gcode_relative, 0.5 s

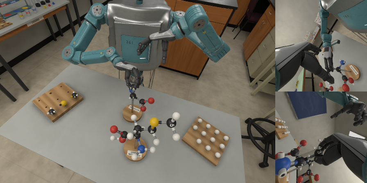R 480 23 255, 78 27 -57, 24 70 67, 28, tips 15 25 124, 25 67 126, 6 69 125. L 416 96 393, 25 -19 -95, 28 95 -12, 96, tips 15 12 123, 24 -105 124, 6 -105 125. Base. Camera 951 66 779, -64 -3 -77, -10 99 5

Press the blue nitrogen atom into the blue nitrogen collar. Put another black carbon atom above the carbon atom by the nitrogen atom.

T1 G91 G1 X-0.2 Y0.4 Z-7.3 A0.0 B0.0 C0.0 S13.6
